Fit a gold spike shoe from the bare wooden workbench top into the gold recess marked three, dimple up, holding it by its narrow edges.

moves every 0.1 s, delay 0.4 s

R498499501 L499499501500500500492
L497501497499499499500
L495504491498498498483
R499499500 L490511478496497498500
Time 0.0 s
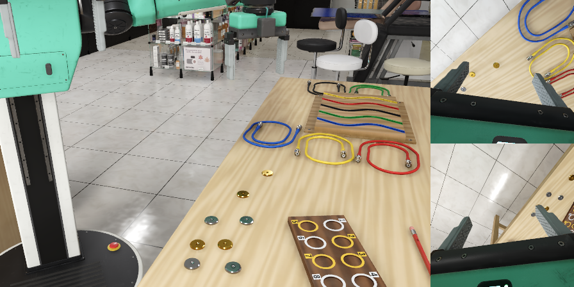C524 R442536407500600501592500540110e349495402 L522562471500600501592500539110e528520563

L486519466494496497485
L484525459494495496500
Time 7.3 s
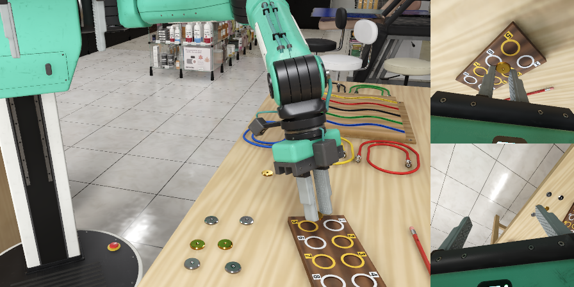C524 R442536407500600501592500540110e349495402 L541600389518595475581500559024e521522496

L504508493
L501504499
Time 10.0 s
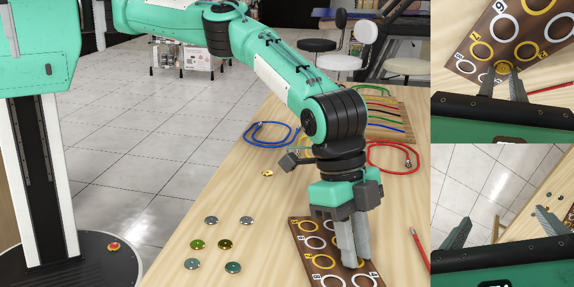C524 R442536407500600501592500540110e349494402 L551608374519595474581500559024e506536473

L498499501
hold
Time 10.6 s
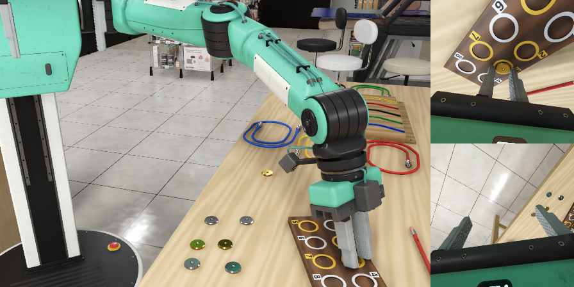C524 R442536407500600501592500540110e349495402 L551609373519595474580500559024e506536473

hold
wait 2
L498498502
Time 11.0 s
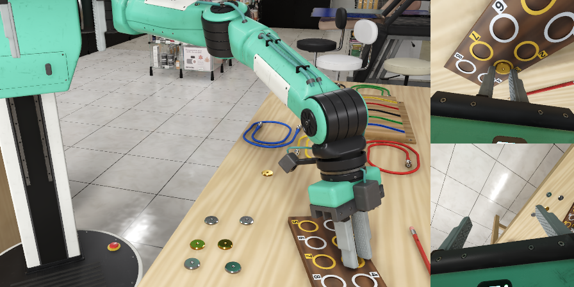C524 R442536408500600501592500540110e349495402 L551608373519595474581500559024e506536473

L497494503
L496488504
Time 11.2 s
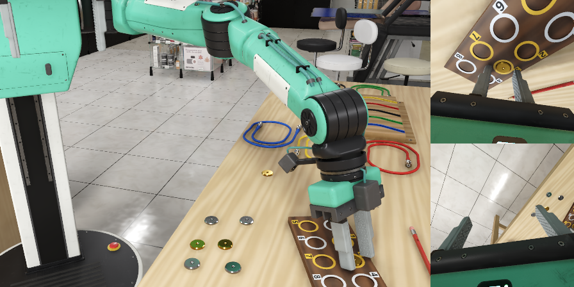C524 R442536407500600501592500540110e349495402 L551608373519595474581500559042e506536473

L494477508
L490467512
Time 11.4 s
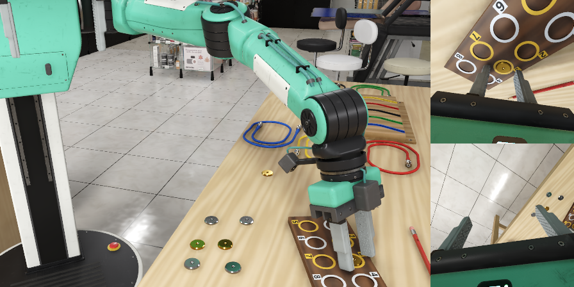C524 R442536407500600501592500540110e349495402 L551608373519595474581500559042e506536473

L488460515
L487460516e512475520
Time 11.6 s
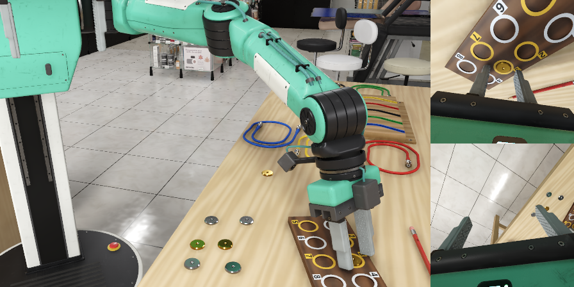C524 R442536407500600501592500540110e349495402 L551608374519595474581500559042e506536474

L490470514
L492480509
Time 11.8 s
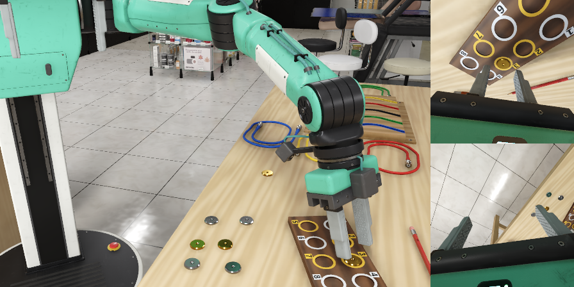C524 R442536407500600501592500540110e349494402 L550603375519595474580500559042e509533476

L495491505
L498496502
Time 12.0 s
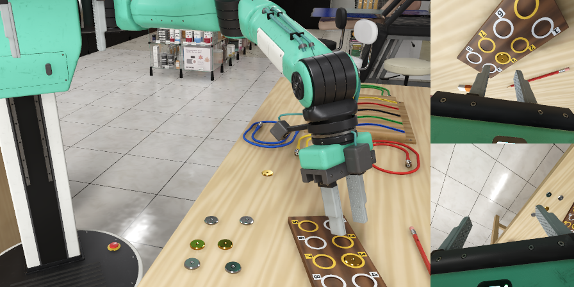C524 R442536408500600501592500540110e349494402 L547594378519595474581500559042e513527482

hold
hold
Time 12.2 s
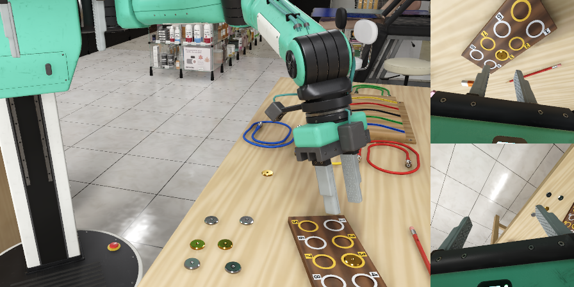C524 R442536408500600501592500540110e349495402 L545589381519595474581500559042e515522486

hold
hold
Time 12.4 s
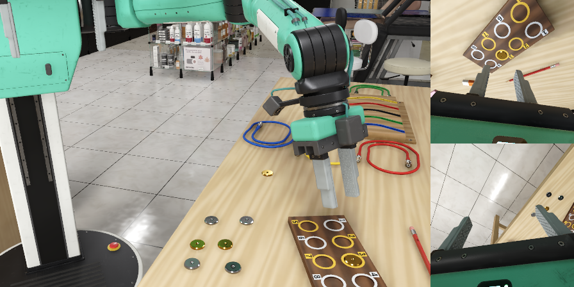C524 R442536407500600501592500540110e349495402 L545588382519595474580500559042e516521487

hold
hold
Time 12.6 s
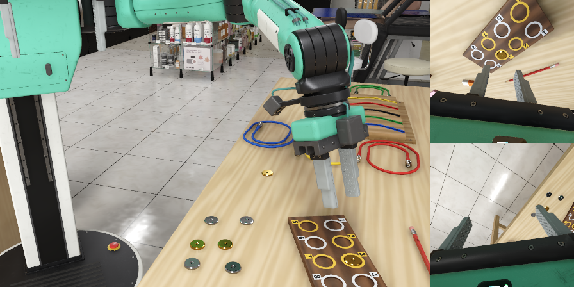C524 R442536407500600501592500540110e349495402 L545587382519595474580500559042e516521487

hold
L498498501
